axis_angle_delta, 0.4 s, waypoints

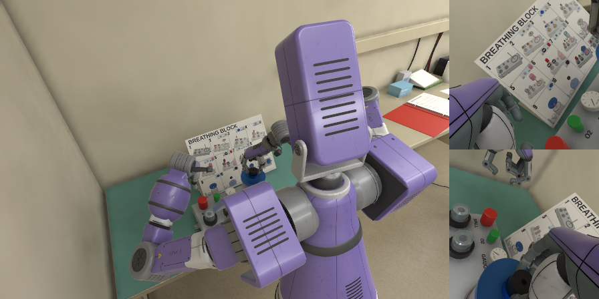R 412 -59 194, -2 0 -100, 68 73 -1, 28, tips 16 26 124, 24 69 125, 6 68 125, -10 42 56. L 440 182 212, 0 0 -100, -92 39 0, 19, tips 17 -23 107, 17 -70 108, 6 -44 74, -10 -40 66. Base. Camera -256 347 910, 73 -31 -61, -43 -90 -7

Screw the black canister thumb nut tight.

right position: 0.1 0.0 0.0; rotation: 0.00 0.00 -1.00 42.8; gripper: 1.4; thumb: 0.0 1.1 -0.2; index: -0.1 -0.7 -0.1; middle: 0.0 -0.5 -0.1; ring: 0.0 0.0 0.0
left position: 0.0 0.0 0.0; gripper: 2.0; thumb: 0.0 0.1 0.0; index: 0.0 -0.1 0.0; middle: 0.0 0.0 -0.1; ring: 0.0 0.0 0.0
base: 0.0 0.0 0.0
